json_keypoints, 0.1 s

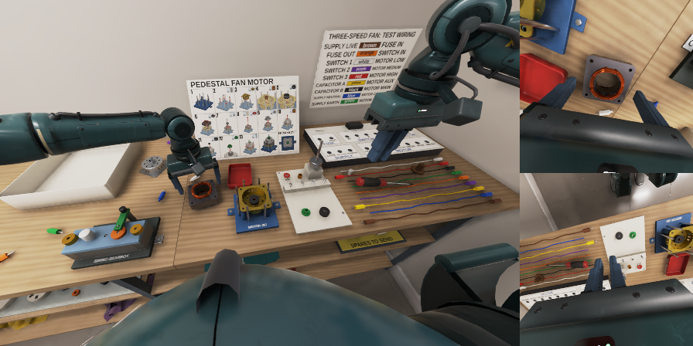R 348 -305 243, 0 0 -100, 0 100 0, 13. L 491 112 63, -1 -1 -100, -19 98 -1, 104. Base. Head -10 45. Camera 110 -13 471, 70 -12 -71, -17 -99 0
{"right": {"points": [347.4, -305.4, 363.5, 347.7, -321.5, 243.4, 347.7, -288.4, 243.5]}, "left": {"points": [491.9, 112.5, 182.8, 479.2, 172.4, 62.5, 503.1, 51.0, 63.2]}, "base": [0.0, 0.0, 0.000], "head": [-0.166, 0.785]}

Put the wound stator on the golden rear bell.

{"right": {"points": [338.5, -340.2, 361.5, 338.5, -357.4, 241.6, 338.8, -324.3, 241.4]}, "left": {"points": [491.8, 111.8, 183.0, 479.3, 171.7, 62.6, 503.3, 50.2, 63.3]}, "base": [-0.1, -0.1, 0.000], "head": [-0.165, 0.785]}
